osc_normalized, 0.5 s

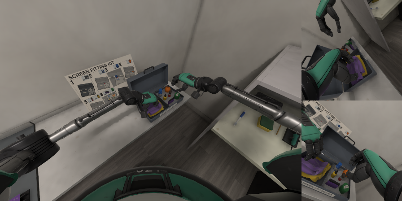R 535 -178 194, 36 26 -90, 72 54 45, 27, tips 15 26 124, 21 68 125, 4 68 125, -13 68 122, -28 70 109. L 451 -24 111, 15 -4 -99, -51 85 -11, 41, tips 15 -19 124, 21 -75 125, 4 -75 125, -13 -76 122, -28 -78 109. Base. Camera 93 -4 604, 64 -3 -77, -5 -100 0

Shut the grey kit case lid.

[-0.003, -0.003, 0.002, 0.000, 0.000, 0.000, 0.44, 0.000, 0.000, 0.000, 0.000, 0.000, 0.000, 0.000, 0.000, 0.000, 0.000, 0.000, 0.000, 0.000, 0.000, 0.000, -0.212, 0.239, 0.093, 0.024, 0.212, 0.227, 0.14, 0.000, 0.000, 0.000, 0.000, 0.000, 0.000, 0.000, 0.000, 0.000, 0.000, 0.000, 0.000, 0.000, 0.000, 0.000, 0.000, 0.000, 0.000]
